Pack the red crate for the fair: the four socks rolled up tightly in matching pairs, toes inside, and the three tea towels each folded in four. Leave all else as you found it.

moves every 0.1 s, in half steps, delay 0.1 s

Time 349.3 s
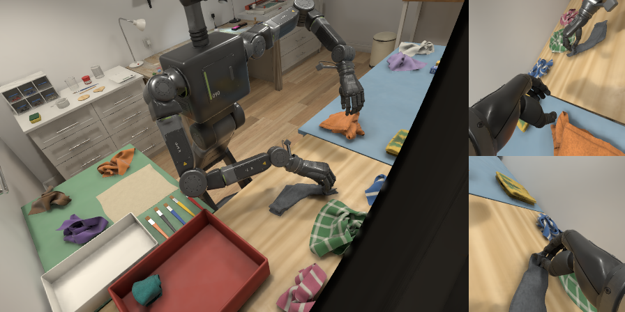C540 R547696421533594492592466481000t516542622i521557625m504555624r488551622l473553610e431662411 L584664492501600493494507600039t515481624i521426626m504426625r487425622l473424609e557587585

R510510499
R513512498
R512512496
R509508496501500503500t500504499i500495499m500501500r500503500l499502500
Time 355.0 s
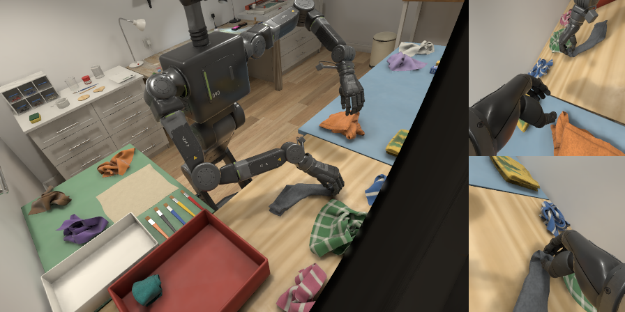C540 R551700420516599495595483473002t516542621i521558624m504560624r488559622l472560609e443656409 L585664492501600493494507600039t515481624i521426626m504426625r487425622l473424609e557587585

R481486505491500469500
R480486506492500470500t500505499i500495499m500498500r500498500l501498500e449528511
R486492503495500481500
hold
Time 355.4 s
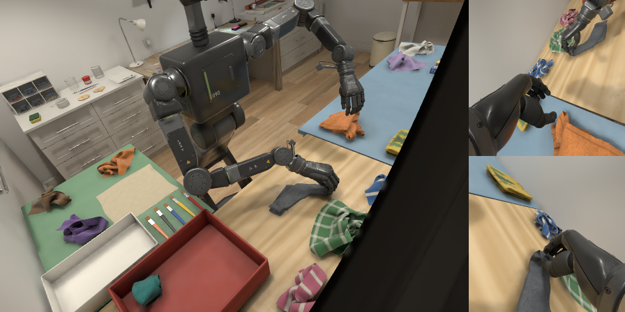C540 R549698421535593489589463474001t516542621i521558625m504558624r488557622l472558609e433662411 L584664492501600493494507600039t515481624i521426626m504426625r487425622l473424609e557587585

Rt500506498i499494498m500498499r500498500l500498500
Ri499493498
R498498499
hold
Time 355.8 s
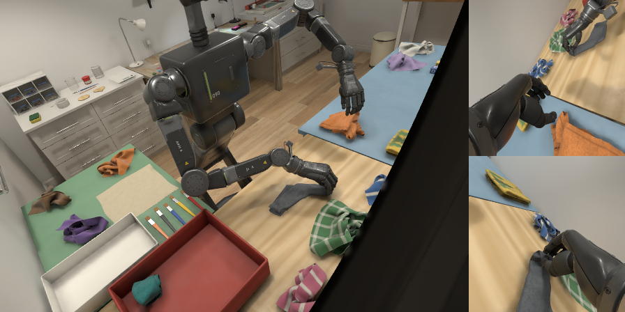C540 R549698421538592489588460475000t516543622i521558625m504557624r488554622l473556609e432663411 L585664492501600493494507600039t515481624i521426626m504426625r487425622l473424609e557587585

R494496499499500495500m500498500
R490492501497500489500t501507498
R484490504496500488500
R478488505497500489500m500498499r500499500l500499500
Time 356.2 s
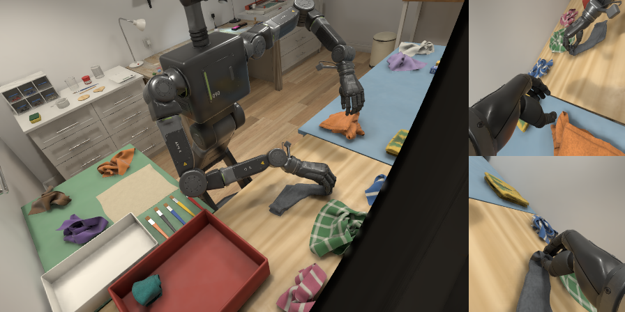C540 R548696421542590487586456475000t516543622i521558625m504557625r488554622l473556609e430664412 L584664492501600493494507600039t515481624i521426626m504426625r487425622l473424609e557587585

R475490506498500492500i500492498m500497499
R476492504497500493500
R478496505499500495500t501507497
R480498506t500508497i499492497r500499500l500499500
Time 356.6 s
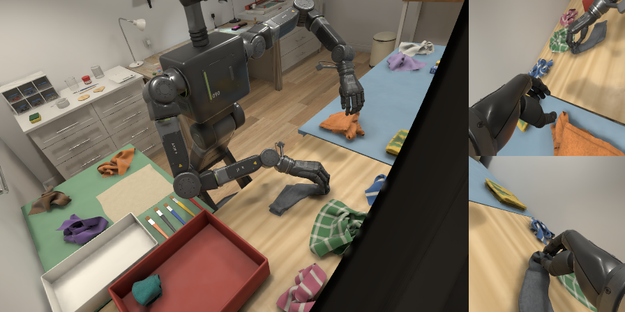C540 R543695422547587485584450476000t516543622i521558626m504556625r488553622l472555609e424666414 L584664492501600493494507600039t515481624i521426626m504426625r487425622l473424609e557587585

R484500504m500497499
hold
hold
hold
R504492498
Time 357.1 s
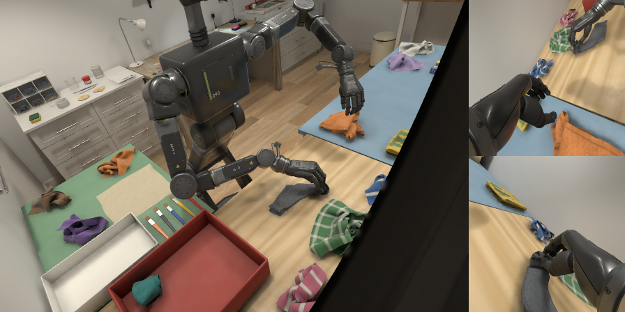C540 R541695423548586486583450476000t516543622i521558625m504556625r488552622l472554609e420667415 L584664492501600493494507600039t515481624i521426626m504426625r487425622l473424609e557587585

R507486497
R507482497
R504484498
R496490500
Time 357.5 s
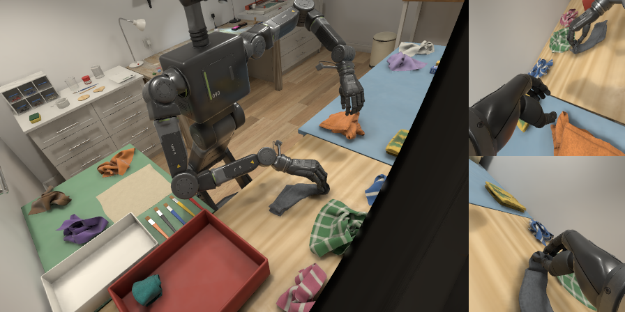C540 R542693423548587486583450476000t516543622i521558625m504556625r488552622l472554609e422666414 L584664492501600493494507600039t515481624i521426626m504426625r487425622l473424609e557587585

R487498502
R485508502
R486514503
R490516501
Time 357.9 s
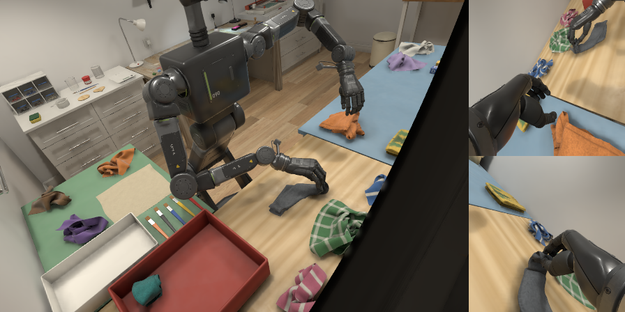C540 R540692423548587486583450476000t516543622i521558625m504556625r488552622l472554609e420667414 L584664492501600493494507600039t515481624i521426626m504426625r487425622l473424609e557587585

R494518499
R499518497
R503516499e504500500
R504514498501500503500e509496496
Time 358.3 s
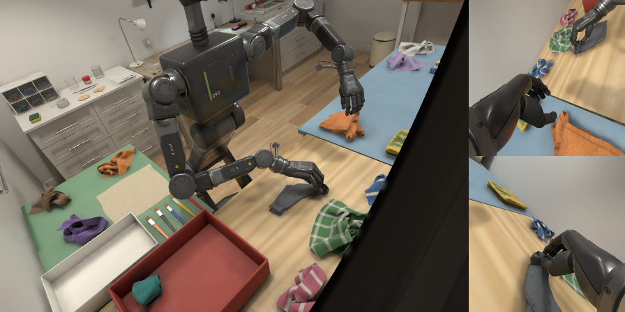C540 R539696424548587486583450476000t516543622i521558625m504556625r488552622l472554609e419668416 L584664492501600493494507600039t515481624i521426626m504426625r487425622l473424609e557587585

R502510497501500505500
R498504499504500512500t500504499i500495498m501500499r500502500l500502500
R495500501506500517500t500497501i500499499m501502500r500506500l500506500
R493498500507500523500t499488502i500506500m500508501r500511500l500509500
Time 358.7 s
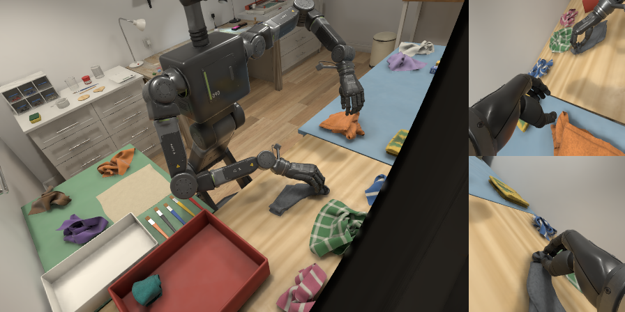C540 R539699424544589487585454475000t516542622i521558625m504556625r488552622l472554609e421666414 L584664492501600493494507600039t515481624i521426626m504426625r487425622l473424609e557587585

R496500500508500526500t499491502i500503500m500504501r500507500l500507500
R498502499507500527500t500487501i500508500m500508500r500509500l500508500
R498504499509500528500t500493500i500505500m500505500l500507500
R498502499508500526500
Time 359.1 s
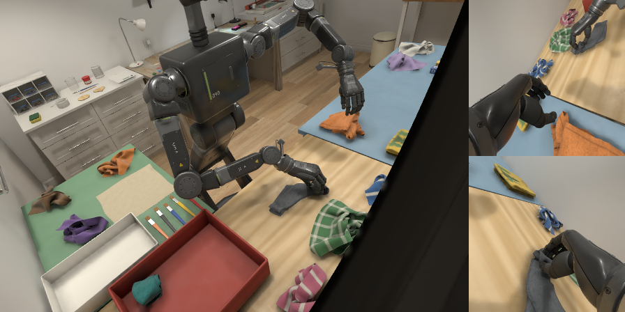C540 R538699424527596491592471473014t515532624i521562625m504562625r488562622l472563609e427662409 L584664492501600493494507600039t515481624i521426626m504426625r487425622l473424609e557587585

R501500498506500520500
R501498498504498512500
hold
R498498496499500502500
